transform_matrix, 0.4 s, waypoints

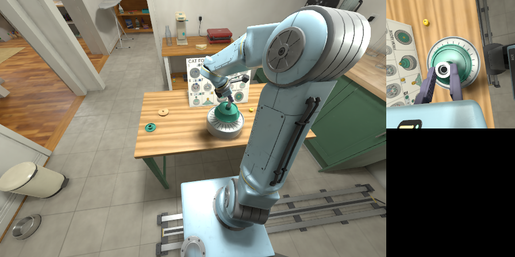R 478 -69 1079, 0 -58 -82, -100 0 0, 27. Base. Camera 14 175 1491, 60 -7 -80, -12 -99 0
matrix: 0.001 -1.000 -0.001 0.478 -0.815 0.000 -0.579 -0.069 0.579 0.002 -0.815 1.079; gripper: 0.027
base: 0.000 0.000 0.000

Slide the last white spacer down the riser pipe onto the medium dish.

matrix: 0.001 -1.000 -0.001 0.478 -0.816 0.000 -0.579 -0.069 0.579 0.001 -0.816 1.059; gripper: 0.019
